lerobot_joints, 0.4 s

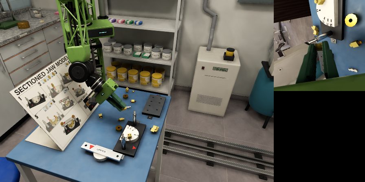R joints 6 56 105 108 41 -75, 967 61 962, 50 58 -65, -30 -58 -75, 14. Torso joints 816. Base. Camera 1601 -105 1513, -77 28 -57, 34 94 -1
{"j1.pos": 5.7, "j2.pos": 56.4, "j3.pos": 105.0, "j4.pos": 108.2, "j5.pos": 41.2, "j6.pos": -75.0, "grip.pos": 14, "t1.pos": 815.6, "forward.pos": 0.0, "left.pos": 0.0, "turn_left.pos": 0.0}

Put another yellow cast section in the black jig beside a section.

{"j1.pos": 6.6, "j2.pos": 57.8, "j3.pos": 101.4, "j4.pos": 104.3, "j5.pos": 44.2, "j6.pos": -88.5, "grip.pos": 0, "t1.pos": 815.7, "forward.pos": 0.0, "left.pos": 0.0, "turn_left.pos": 0.0}
